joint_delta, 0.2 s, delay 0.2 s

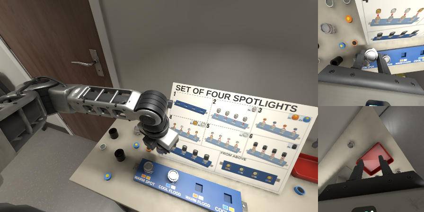R joints 84 60 -96 61 -87 78 -146, 500 -480 93, 0 0 -100, -53 -85 0, 44. L joints 71 36 -85 127 65 -90 66, 345 78 112, 16 -7 -98, -40 -92 0, 35. Torso joints 427. Base. Camera 120 23 507, 71 20 -67, 27 -96 0

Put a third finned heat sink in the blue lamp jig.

R501501500501500500500500 L480307459458450450678492 B500500500
